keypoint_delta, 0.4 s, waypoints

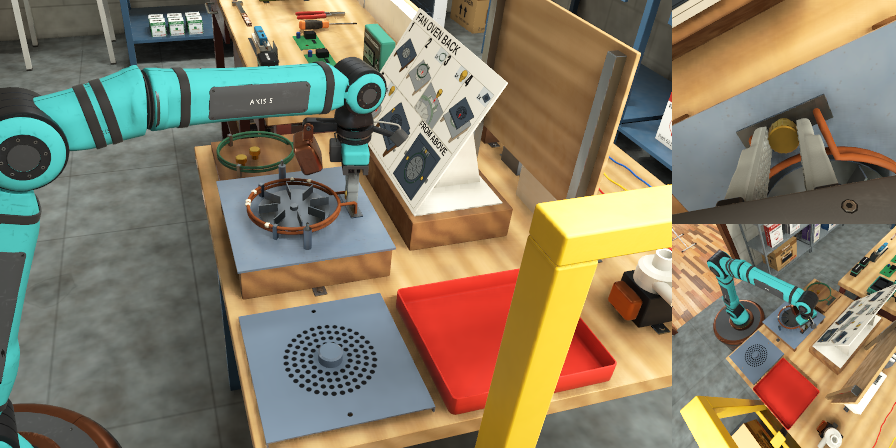R 49 698 1068, 0 100 0, 6 0 -100, 23. Camera 1649, 2 59 81, 100 -3 0

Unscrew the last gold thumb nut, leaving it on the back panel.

R500501500500501515501501485
